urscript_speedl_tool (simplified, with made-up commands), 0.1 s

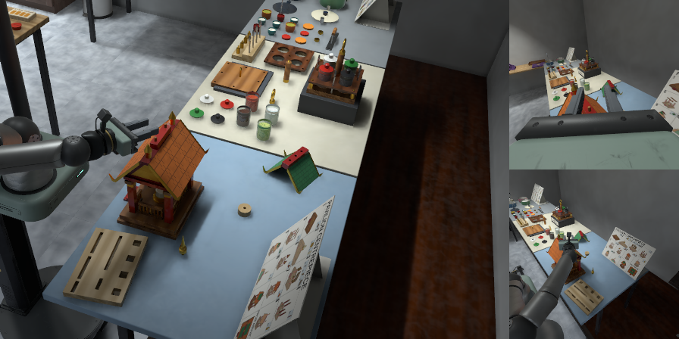R -202 903 1166, 72 11 68, 69 0 -73, 37. Base. Camera 2149, 6 66 75, 100 -10 0

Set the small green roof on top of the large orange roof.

speedl(in_tool([0.000, 0.000, 0.000, 0.00, 0.00, 0.00]), a=5)
rq_move(169)
set_base([0.000, 0.190, 0.00])
